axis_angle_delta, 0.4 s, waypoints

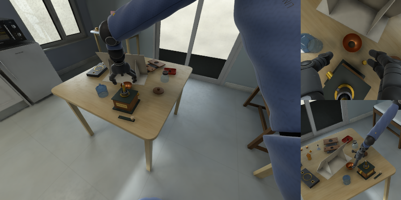R 812 160 122, 40 5 -91, 23 -97 5, 104, tips 0 -64 176, 15 62 178, -15 62 178. Base. Camera 139 -4 554, 74 -2 -68, -3 -100 0

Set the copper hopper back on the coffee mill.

position: 5.4 0.6 -3.3; rotation: 0.43 -0.58 -0.70 9.4; gripper: 10.6; thumb: 0.0 -0.1 0.0; index: 0.0 0.1 0.0; middle: 0.0 0.1 0.0
base: 0.0 0.0 0.0
